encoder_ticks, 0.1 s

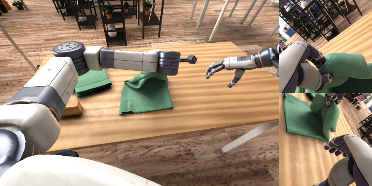R joints 80 39 -73 70 117 -72 -59, 628 -156 153, 2 14 -99, 10 98 14, 85, tips 15 -3 124, 21 97 125, 4 97 125, -12 97 121, -28 97 106. L joints 82 30 -86 109 26 -108 99, 606 141 160, 31 19 -93, -79 -49 -36, 4, tips 16 -38 124, 21 -57 125, 4 -57 125, -13 -52 122, -28 -53 109. Torso joints 634. Base. Head 22 50. Camera 122 29 541, 60 24 -77, 37 -93 0
2959,2495,1220,2849,3376,1231,1379,85,15,-3,124,21,97,125,4,97,125,-12,97,121,-28,97,106,2979,2385,1073,3284,2346,814,3176,4,16,-38,124,21,-57,125,4,-57,125,-13,-52,122,-28,-53,109,634,0,0,2048,2298,2616

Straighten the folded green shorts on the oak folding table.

2960,2495,1220,2850,3376,1230,1380,85,15,-3,125,21,97,125,4,97,125,-12,98,121,-27,97,106,2992,2374,1062,3306,2350,784,3190,0,16,-49,119,21,-49,122,5,-55,124,-13,-52,121,-28,-53,109,634,0,0,2048,2297,2617
